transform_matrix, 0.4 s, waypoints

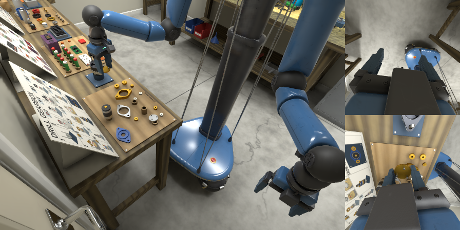R 418 -420 953, 0 0 -100, -100 -9 0, 42. L 476 403 924, 0 0 -100, 0 -100 0, 94. Base. Camera 832 242 1484, -56 -36 -75, -61 79 7
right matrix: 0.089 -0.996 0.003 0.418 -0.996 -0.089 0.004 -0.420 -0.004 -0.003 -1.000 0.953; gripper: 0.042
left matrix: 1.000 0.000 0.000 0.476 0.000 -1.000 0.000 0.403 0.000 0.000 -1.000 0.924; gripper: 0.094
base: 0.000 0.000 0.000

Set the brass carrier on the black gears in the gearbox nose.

right matrix: 0.188 -0.982 0.000 0.391 -0.982 -0.188 0.004 -0.525 -0.004 -0.001 -1.000 0.973; gripper: 0.031
left matrix: 1.000 0.000 0.000 0.476 0.000 -1.000 0.000 0.404 0.000 0.000 -1.000 0.924
